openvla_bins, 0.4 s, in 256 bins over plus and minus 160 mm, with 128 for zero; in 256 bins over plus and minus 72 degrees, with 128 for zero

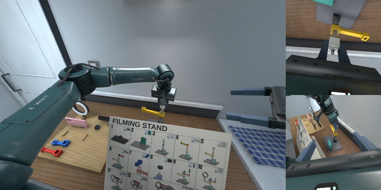R 288 25 301, -67 -2 74, 61 -58 54, 110. L 114 50 534, 14 64 76, -91 -21 35, 27. Base. Camera 531, 0 -85 -53

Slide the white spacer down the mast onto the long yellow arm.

128 128 128 128 128 128 255 128 154 144 128 128 128 1 128 128 128
